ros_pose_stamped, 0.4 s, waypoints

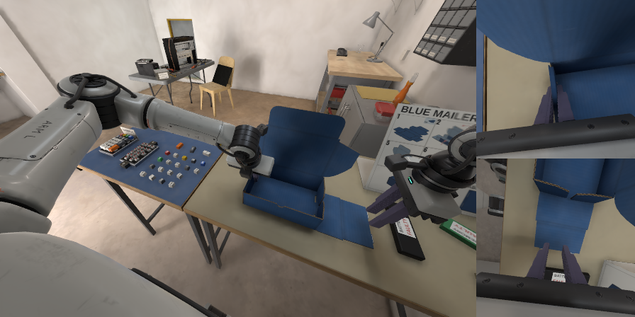R 488 -222 71, 5 6 -100, 100 5 6, 30. L 526 133 31, 43 0 -90, 1 -100 0, 9. Base. Camera 145 33 473, 68 29 -67, 40 -92 0
right_pose: {position: {x: 0.4883, y: -0.2220, z: 0.0705}, orientation: {x: -0.688, y: -0.724, z: -0.042, w: 0.002}}
right_gripper: {position: 0.0300}
left_pose: {position: {x: 0.5262, y: 0.1328, z: 0.0306}, orientation: {x: -0.976, y: -0.004, z: -0.219, w: 0.000}}
left_gripper: {position: 0.0087}
base: {forward: 0.0000, left: 0.0000, turn_left: 0.000}

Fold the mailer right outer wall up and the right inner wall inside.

right_pose: {position: {x: 0.4995, y: -0.2613, z: 0.0183}, orientation: {x: -0.672, y: -0.741, z: -0.001, w: 0.001}}
left_pose: {position: {x: 0.5251, y: 0.1333, z: 0.0217}, orientation: {x: -0.978, y: -0.004, z: -0.211, w: 0.001}}
left_gripper: {position: 0.0040}
base: {forward: 0.0001, left: -0.0002, turn_left: 0.000}
